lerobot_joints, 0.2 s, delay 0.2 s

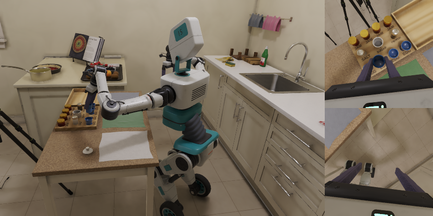R joints 99 56 -67 116 -70 115 -114, 363 -250 140, 0 0 -100, 0 -100 0, 128. L joints 85 79 -60 110 -101 101 52, 454 459 116, 33 17 -93, 45 -89 0, 43. Torso joints 205. Base. Camera -699 1171 744, 56 -71 -44, -77 -63 4
{"right_j1.pos": 99.1, "right_j2.pos": 56.1, "right_j3.pos": -66.7, "right_j4.pos": 116.5, "right_j5.pos": -70.3, "right_j6.pos": 114.7, "right_j7.pos": -114.3, "right_grip.pos": 100, "left_j1.pos": 85.0, "left_j2.pos": 79.5, "left_j3.pos": -60.2, "left_j4.pos": 109.8, "left_j5.pos": -100.9, "left_j6.pos": 101.2, "left_j7.pos": 52.5, "left_grip.pos": 34, "t1.pos": 205.4, "forward.pos": 0.0, "left.pos": 0.0, "turn_left.pos": 0.0}

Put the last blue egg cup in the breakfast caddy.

{"right_j1.pos": 99.0, "right_j2.pos": 56.2, "right_j3.pos": -66.7, "right_j4.pos": 116.5, "right_j5.pos": -70.3, "right_j6.pos": 114.7, "right_j7.pos": -114.3, "right_grip.pos": 100, "left_j1.pos": 80.6, "left_j2.pos": 81.3, "left_j3.pos": -62.1, "left_j4.pos": 112.2, "left_j5.pos": -102.6, "left_j6.pos": 95.1, "left_j7.pos": 54.1, "left_grip.pos": 32, "t1.pos": 205.4, "forward.pos": -0.1, "left.pos": 0.0, "turn_left.pos": 0.0}
